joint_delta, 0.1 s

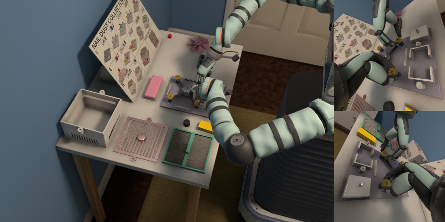R joints 74 48 -82 98 75 -43 29, 508 -54 45, -1 -1 -100, 56 83 -1, 15, tips 9 25 104, 21 52 105, 6 53 105. L joints 65 45 -71 100 66 -55 43, 509 56 44, 0 1 -100, -68 73 1, 15, tips 13 -24 104, 20 -53 106, 3 -50 104. Torso joints 221. Base. Camera 368 988 1166, 17 -60 -78, -96 -28 1

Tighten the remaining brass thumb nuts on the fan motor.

R466486536549337368832485t508529487i496485494m499488495 L536506473429744579105486t502473489i497518493m501513494 B500500500
